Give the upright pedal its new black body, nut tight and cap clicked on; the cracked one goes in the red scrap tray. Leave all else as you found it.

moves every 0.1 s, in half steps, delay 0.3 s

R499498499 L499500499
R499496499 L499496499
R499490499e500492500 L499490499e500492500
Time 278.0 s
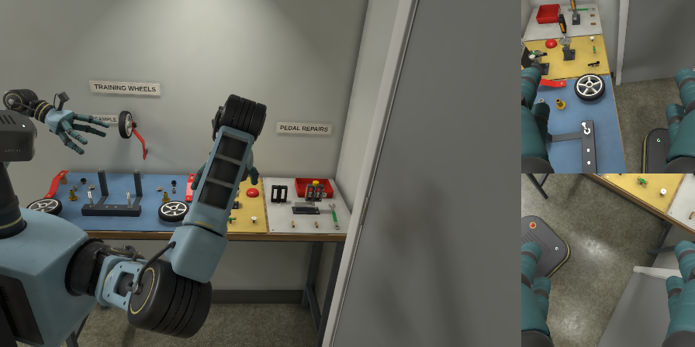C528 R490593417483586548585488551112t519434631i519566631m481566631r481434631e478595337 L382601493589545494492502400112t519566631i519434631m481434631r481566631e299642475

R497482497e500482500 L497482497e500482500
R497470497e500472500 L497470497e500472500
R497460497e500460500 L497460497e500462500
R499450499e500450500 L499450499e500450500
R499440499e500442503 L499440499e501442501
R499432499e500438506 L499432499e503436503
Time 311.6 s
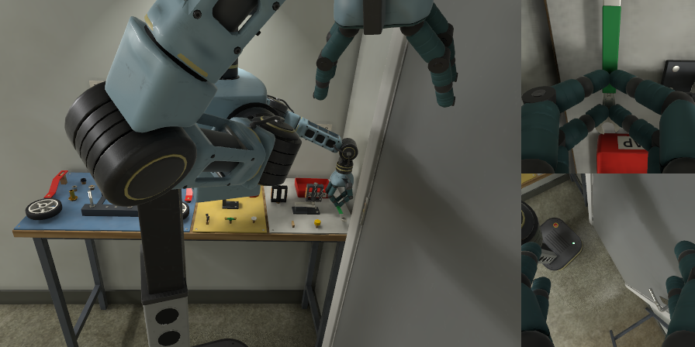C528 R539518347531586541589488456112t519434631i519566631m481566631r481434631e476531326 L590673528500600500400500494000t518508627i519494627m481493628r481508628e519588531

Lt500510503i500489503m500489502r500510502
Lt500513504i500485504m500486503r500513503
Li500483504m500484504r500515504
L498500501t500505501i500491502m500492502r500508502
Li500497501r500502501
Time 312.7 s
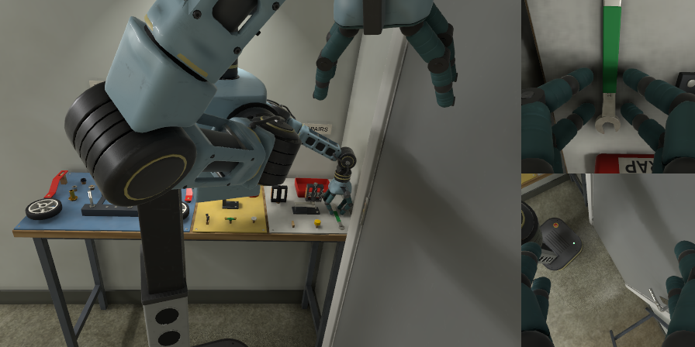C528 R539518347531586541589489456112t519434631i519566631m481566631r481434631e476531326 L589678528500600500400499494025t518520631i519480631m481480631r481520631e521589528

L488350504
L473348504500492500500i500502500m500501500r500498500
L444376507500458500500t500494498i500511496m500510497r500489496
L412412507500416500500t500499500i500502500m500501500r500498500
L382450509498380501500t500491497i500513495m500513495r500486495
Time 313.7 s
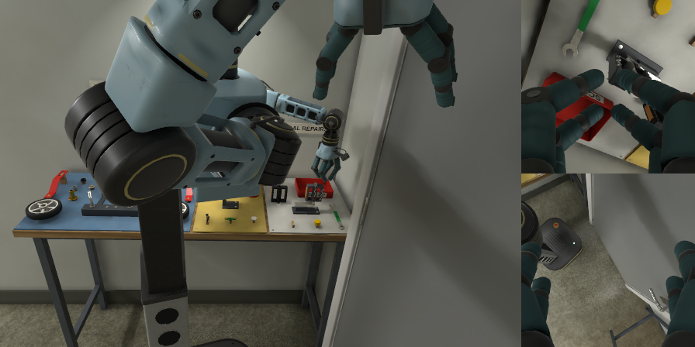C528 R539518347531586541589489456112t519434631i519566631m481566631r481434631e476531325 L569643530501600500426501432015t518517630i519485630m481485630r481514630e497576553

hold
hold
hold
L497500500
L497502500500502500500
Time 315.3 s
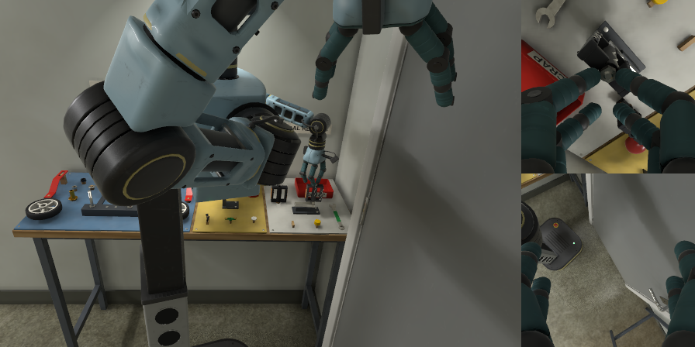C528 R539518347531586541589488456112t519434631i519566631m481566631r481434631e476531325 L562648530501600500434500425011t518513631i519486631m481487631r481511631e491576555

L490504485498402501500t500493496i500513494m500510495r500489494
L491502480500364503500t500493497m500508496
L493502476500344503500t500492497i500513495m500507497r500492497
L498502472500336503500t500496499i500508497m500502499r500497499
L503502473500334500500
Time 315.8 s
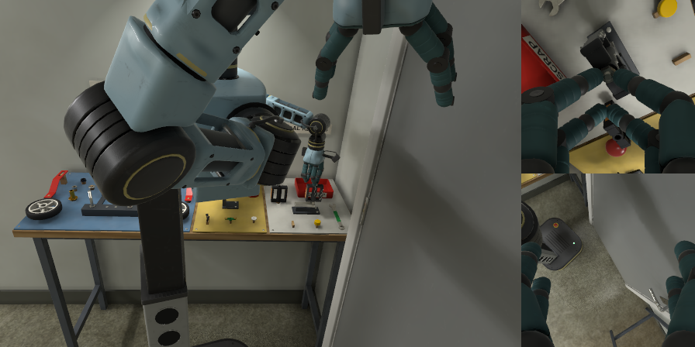C528 R539518347531586541589488456112t519434631i519566631m481566631r481434631e476531326 L561649529501600500468500405007t518512630i519488630m481493629r481505628e491577555

L509502474500334500500
L514502478500332500500t500494498i500509497m500504499r500496499
L519502482498332501500t500493498i500511496m500506498r500495498
L521502488498332501500i500512495m500507497r500493497
L523502494498334501500t500492497i500513495m500508497
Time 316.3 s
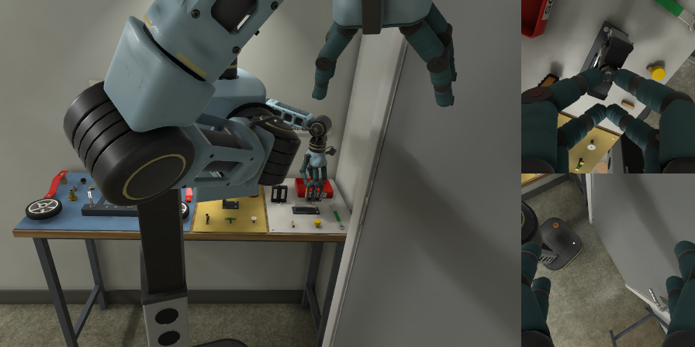C528 R539518347531586541589488456112t519434631i519566631m481566631r481434631e476531326 L562649524501600500569500428008t518512630i519488631m481492629r481505629e492581553

L524502500498334501500
L523502506500332500500
L522502511500332500500
L519504516500332500500
L514504520498332501500
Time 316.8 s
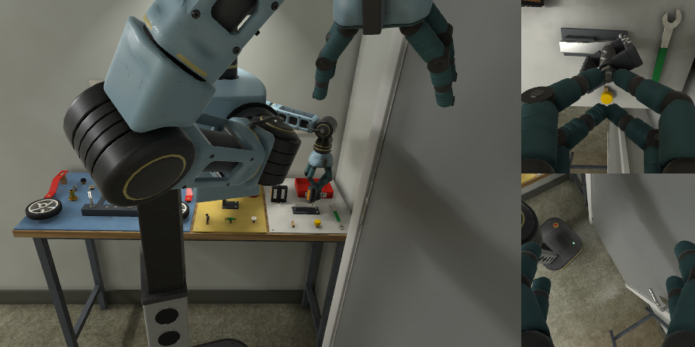C528 R539518347531586541589488456112t519434631i519566631m481566631r481434631e476531326 L567648523500600500595500531007t518511630i519488631m481493629r481505629e496586549

L509504523498332501500t501493497i500511496m500506497r500494497
L503504525500334500500
L498504526500334500500
L493502525500342500500t500494498i500509497m500505498r500495498
L491502518500382500500t500498499i500503499m500502499r500498499
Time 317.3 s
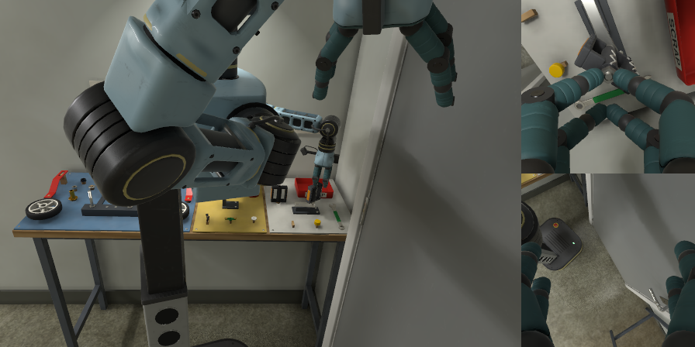C528 R539518347531586541589488456112t519434631i519566631m481566631r481434631e476531326 L570648526500600500514500599007t519512630i519488631m481493629r481505629e497589547

L494504509500438500500t500501500i500499500m500499500r500501500
L499504498500516500500t500503500i500497500m500497500r500503500
L502502486500584500500t500505500i500496500m500495500r500505500
L502500479500630497500t500506500i500495500m500493501r500510501
L500498476500650497500t500503501m500493502r500510502
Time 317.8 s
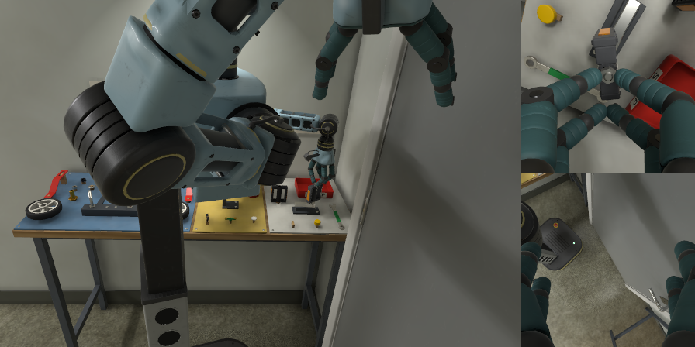C528 R539518347531586541589488456112t519434631i519566631m481566631r481434631e476531325 L570649529500600500450500586012t519514630i519486631m481491629r481506629e495591546

L494498475499658498500i500498500m500494501
L490498475500660500500m500496501
L485498479500660500500r500502500
L480498482500662500500r500502500
L478500486500662500500
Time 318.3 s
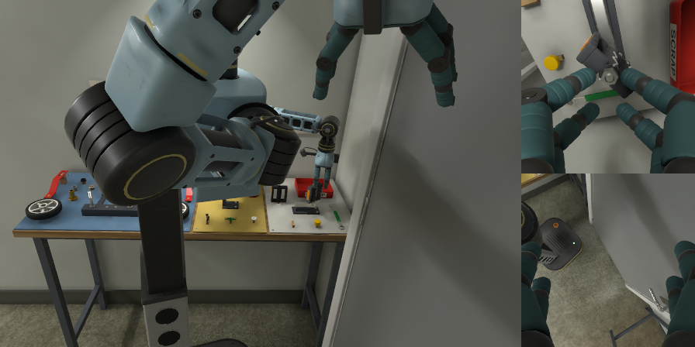C528 R539518347531586541589488456112t519434631i519566631m481566631r481434631e476531326 L570649525500600500541500591021t519518631i519482631m481483631r481517631e497589547

L474500491500662500500
L473500497500662500500
L472500502500660500500
L474498508499660498500
L476500512499662498500t500501500
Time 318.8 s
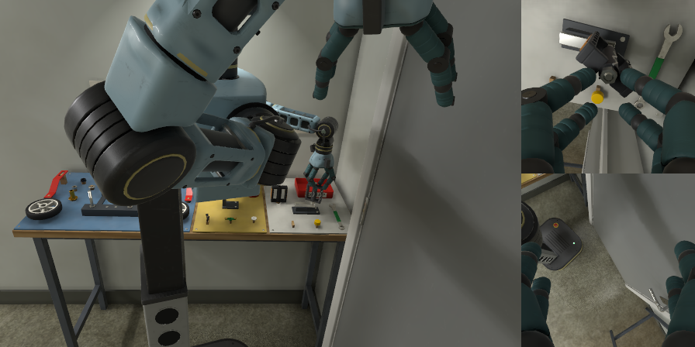C528 R539518347531586541589488456112t519434631i519566631m481566631r481434631e476531325 L566649522500600500600500506020t519518631i519482631m481482631r481519631e495585550

L478500518500662500500
L482500520500662500500
L487500524500662500500
L493500525500662500500
L499500527500662500500
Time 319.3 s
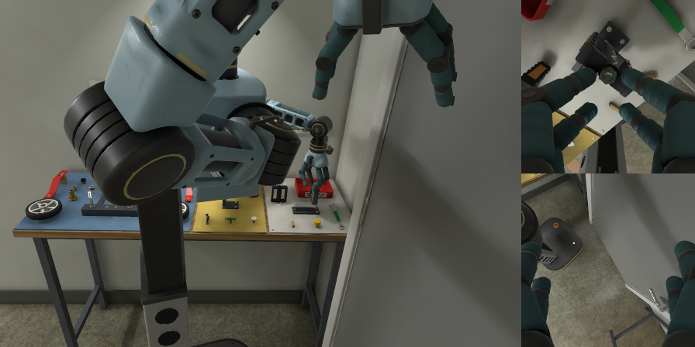C528 R539518347531586541589488456112t519434631i519566631m481566631r481434631e476531325 L562649525500600500551500414021t519519631i519482631m481482631r481519631e492581553

L504500524500660500500t500499500
L509500523500662500500
L514498520499662498500t500494500i500505500m500505500r500495500
L519498516500662500500
L520498511502654499500t500494500i500505500m500505500r500495500
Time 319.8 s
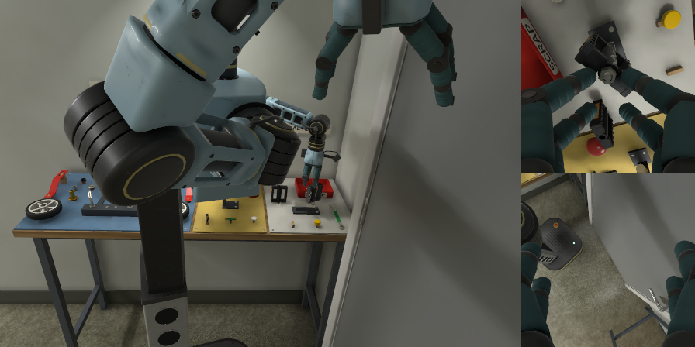C528 R539518347531586541589488456112t519434631i519566631m481566631r481434631e476531325 L562649529500600500448500415021t519518631i519482631m481482631r481519631e491578554

L516500506502614499500t500495500i500505500m500505500r500495500
L509500503t500498499i500503499m500502499r500499499
Lt500495498i500508497m500506498r500495498
Lt500492496i500512495m500509496r500491496
Lt500491496i500513494m500510495r500489495
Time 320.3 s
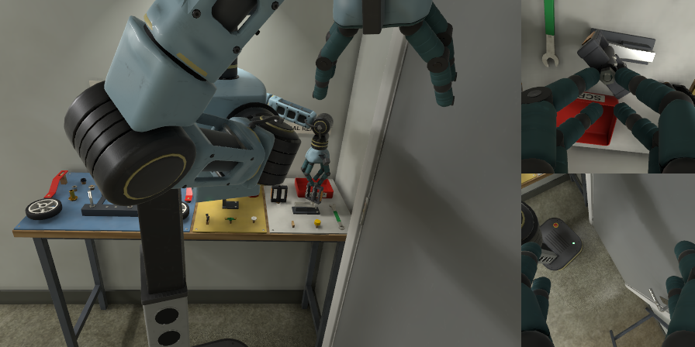C528 R539518347531586541589488456112t519434631i519566631m481566631r481434631e476531326 L565649532500600500401500488012t519513632i519485632m481488631r481512631e494577554

Lt500491496i500513494m500508496
L497498500500492500500i500513495r500494498
L492498499500452500500
L482498495500404500500
L479498490500366500500
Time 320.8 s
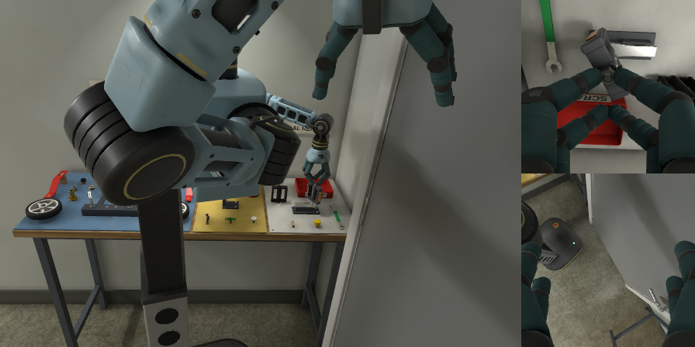C528 R539518347531586541589488456112t519434631i519566631m481566631r481434631e476531326 L565649532500600500400500491008t519512631i519487631m481494628r481507628e494577554

L478498486500348500500
L480498482500342500500
L485500479499340498500
L488498476499338498500e496508498
L494498475499338498500e502508496
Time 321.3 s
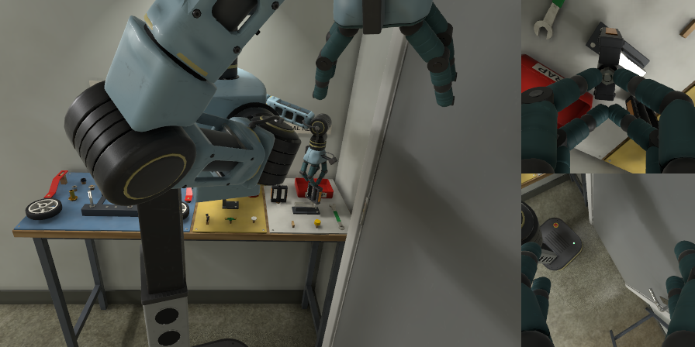C528 R539518347531586541589488456112t519434631i519566631m481566631r481434631e476531326 L562649530500600500437500422008t518512631i519487631m481494628r481507629e491578554

L499498474498338501500
L506498477498338501500
L511498478498338501500
L515498483500338500500
L519498485500338500500
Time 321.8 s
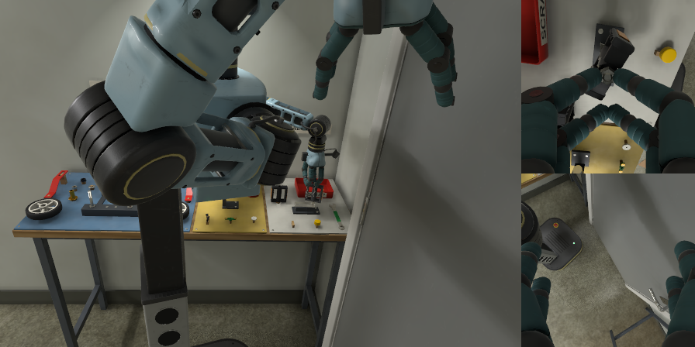C528 R539518347531586541589488456112t519434631i519566631m481566631r481434631e476531325 L561649525500600500540500408008t519512631i519487631m481494628r481507629e492580553

L520498491500338500500
L523498494500338500500
L523498501500338500500
L521498505500338500500
L520498511500338500500
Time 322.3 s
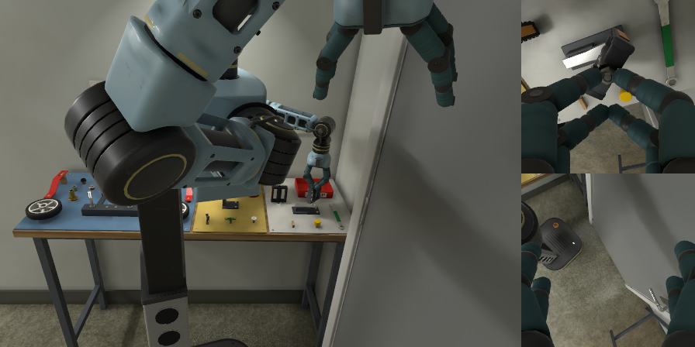C528 R539518347531586541589488456112t519434631i519566631m481566631r481434631e476531325 L565649523500600500600500493008t518512631i519487631m481494628r481507629e495584550

L516498516500338500500
L514498520500338500500
L508498521500338500500
L502498523500338500500
L497498524500338500500
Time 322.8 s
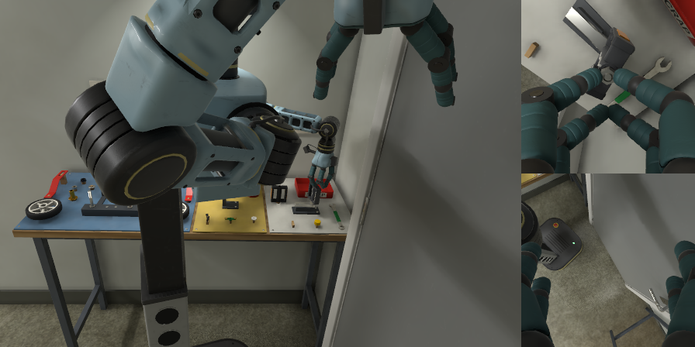C528 R539518347531586541589488456112t519434631i519566631m481566631r481434631e476531325 L570649525500600499552501585008t518512631i519487631m481494628r481507629e497588548

L493498522500346500500t500494498i500510496m500504498r500496498
L491498516500388500500t500498500i500503499m500501500r500498500
L496498508500442500500t500501500i500499500m500499500r500501500
L500498497500520500500t500503500i500497500m500497500r500503500
L502500486500586500500t500505500i500495500m500495500r500505500
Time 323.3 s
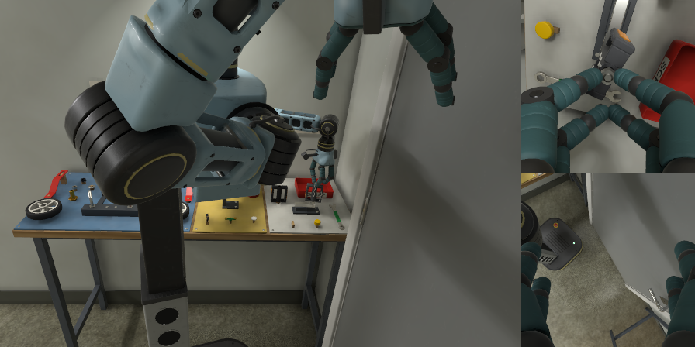C528 R539518347531586541589488456112t519434631i519566631m481566631r481434631e476531325 L570649529500600499453501589009t518513631i519487631m481494628r481507629e495591546

L504500478502630499500t500504500m500496500
L500500476502652499500m500495501r500505501
L496498476502658499500m500494502r500506502
L490498478500660500500m500494502
L485498479500660500500r500505501
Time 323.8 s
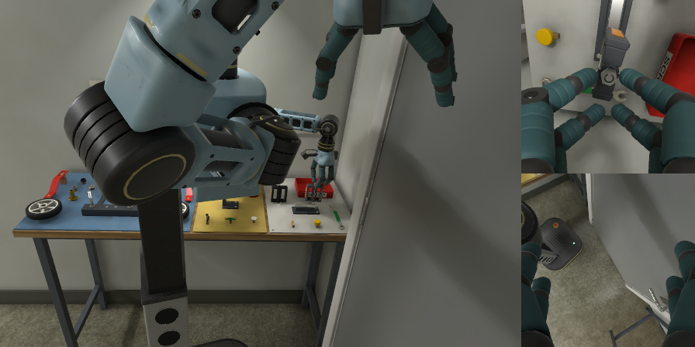C528 R539518347531586541589488456112t519434631i519566631m481566631r481434631e476531325 L570649527500600500499500600020t518518631i519482631m481489629r481512629e496590547

L480498482500662500500m500497501
L475500486500662500500
L474500491500662500500t500501500
L473500497500662500500m500499500
L472498502500662500500
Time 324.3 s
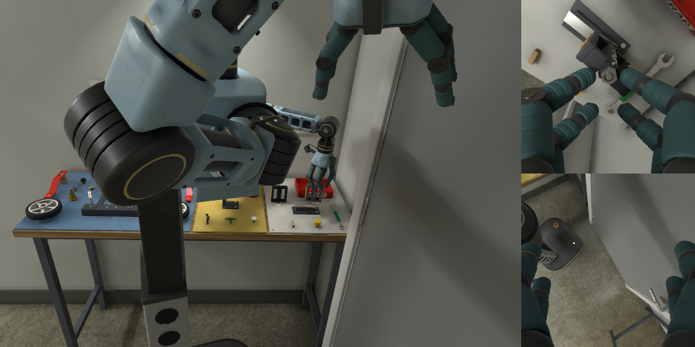C528 R539518347531586541589488456112t519434631i519566631m481566631r481434631e476531325 L568649523500600500588500548020t518518631i519482631m481483631r481518631e496586549

L473498507500662500500
L475498510500662500500
L478500518500660500500
L483500521500660500500
L487500524500660500500
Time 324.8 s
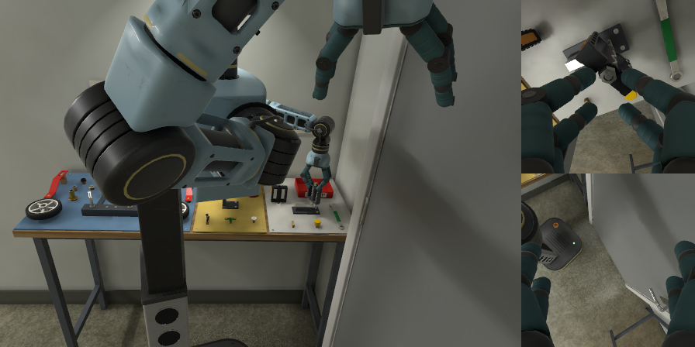C528 R539518347531586541589488456112t519434631i519566631m481566631r481434631e476531325 L563648523500600500583500444021t518519631i519482631m481482631r481518631e493582552

L493500525500662500500
L498498526500662500500
L506498525500662500500
L509500523500662500500
L515500521499662498500t500495500i500505500m500505500r500496500
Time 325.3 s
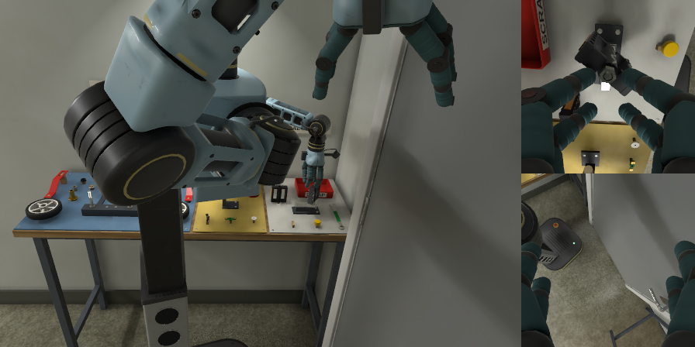C528 R539518347531586541589488456112t519434631i519566631m481566631r481434631e476531325 L561649528500600500489500401021t518519631i519482631m481482631r481518631e491579554

L519500516499662498500
L520498511500654500500t500495500i500505500r500496500
L516498506502614499500t500495500i500505500m500505500r500496500
Li500501499r500496500
L503500500500528500500t500499499i500502499m500501500r500498500
